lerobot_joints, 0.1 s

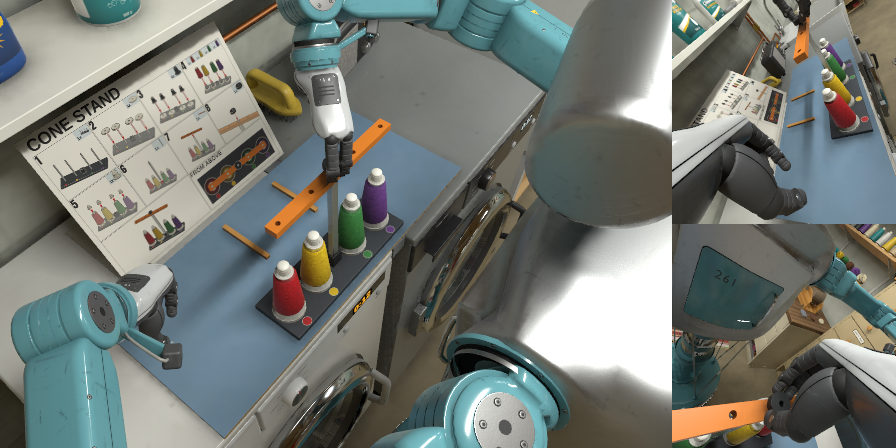R joints 104 15 -77 78 128 -93 -68, 414 -1 280, 0 -1 -100, -74 67 -1, 20, tips 14 29 124, 22 63 125, 5 66 125. L joints 118 79 -103 111 111 -61 -26, 443 312 214, 0 0 -100, -57 82 0, 15, tips 15 -26 125, 15 -68 125, 6 -43 74. Torso joints 310. Base. Camera 64 435 859, 38 -47 -79, -78 -62 0
{"right_j1.pos": 103.8, "right_j2.pos": 14.5, "right_j3.pos": -77.5, "right_j4.pos": 78.1, "right_j5.pos": 128.5, "right_j6.pos": -92.6, "right_j7.pos": -67.6, "right_grip.pos": 21, "right_thumb_x.pos": 14.4, "right_thumb_y.pos": 29.4, "right_thumb_z.pos": 123.8, "right_index_x.pos": 21.7, "right_index_y.pos": 63.0, "right_index_z.pos": 124.8, "right_middle_x.pos": 4.8, "right_middle_y.pos": 66.5, "right_middle_z.pos": 124.7, "left_j1.pos": 117.6, "left_j2.pos": 78.6, "left_j3.pos": -103.5, "left_j4.pos": 111.5, "left_j5.pos": 111.4, "left_j6.pos": -61.0, "left_j7.pos": -26.0, "left_grip.pos": 16, "left_thumb_x.pos": 15.2, "left_thumb_y.pos": -25.5, "left_thumb_z.pos": 124.6, "left_index_x.pos": 15.2, "left_index_y.pos": -68.0, "left_index_z.pos": 125.3, "left_middle_x.pos": 6.4, "left_middle_y.pos": -43.4, "left_middle_z.pos": 73.9, "t1.pos": 310.4, "forward.pos": 0.0, "left.pos": 0.0, "turn_left.pos": 0.0}

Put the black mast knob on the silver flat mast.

{"right_j1.pos": 106.1, "right_j2.pos": 22.4, "right_j3.pos": -80.2, "right_j4.pos": 90.0, "right_j5.pos": 124.3, "right_j6.pos": -77.5, "right_j7.pos": -45.9, "right_grip.pos": 6, "right_thumb_x.pos": 16.3, "right_thumb_y.pos": 41.5, "right_thumb_z.pos": 120.8, "right_index_x.pos": 20.7, "right_index_y.pos": 55.0, "right_index_z.pos": 122.9, "right_middle_x.pos": 4.8, "right_middle_y.pos": 61.5, "right_middle_z.pos": 123.7, "left_j1.pos": 117.7, "left_j2.pos": 78.6, "left_j3.pos": -103.4, "left_j4.pos": 111.4, "left_j5.pos": 111.4, "left_j6.pos": -61.1, "left_j7.pos": -25.9, "left_grip.pos": 16, "left_thumb_x.pos": 15.0, "left_thumb_y.pos": -25.6, "left_thumb_z.pos": 124.6, "left_index_x.pos": 15.0, "left_index_y.pos": -67.2, "left_index_z.pos": 125.2, "left_middle_x.pos": 6.3, "left_middle_y.pos": -43.6, "left_middle_z.pos": 73.9, "t1.pos": 309.3, "forward.pos": 0.0, "left.pos": 0.0, "turn_left.pos": 0.0}
